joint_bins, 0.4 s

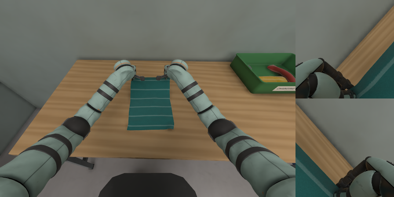R joints 54 16 -21 78 30 -83 57, 676 -110 91, 23 1 -97, 97 2 23, 0, tips 12 31 106, 18 41 105, 4 43 106. L joints 56 15 -25 76 29 -82 59, 676 83 90, 23 -1 -97, -97 4 -23, 0, tips 13 -31 105, 18 -42 105, 3 -38 105. Torso joints 225. Base. Head 0 43. Camera 152 0 542, 62 0 -78, 0 -100 0

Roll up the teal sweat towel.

125 135 130 161 110 136 131 1 128 128 128 128 128 128 128 128 128 128 139 126 160 112 137 132 0 128 128 128 128 128 128 128 128 128 128 128 128 128 128 128
